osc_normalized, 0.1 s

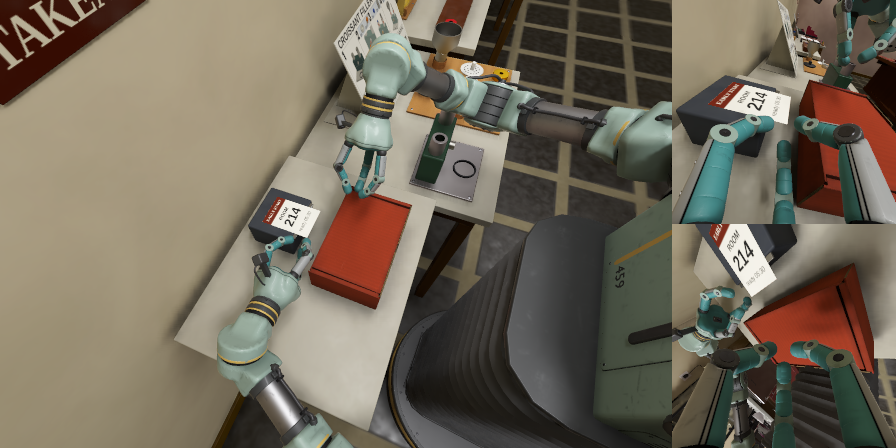R 519 -115 968, -4 57 -82, -84 -47 -29, 19, tips 0 -18 147, 15 8 146, -15 9 146. L 591 25 889, 13 -96 -25, -70 -26 66, 27, tips 0 22 146, 19 -11 147, -19 -11 147. Base. Camera 376 258 1503, 23 -45 -86, -90 -44 -2

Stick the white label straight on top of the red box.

[0.001, -0.002, -0.001, 0.000, 0.000, 0.000, 0.73, 0.000, 0.000, 0.000, 0.000, 0.000, 0.000, 0.000, 0.000, 0.000, 0.000, 0.000, 0.000, 0.000, 0.000, 0.000, 0.61, 0.000, 0.000, 0.000, 0.000, 0.000, 0.000, 0.000, 0.000, 0.000, 0.000, 0.000, 0.000]
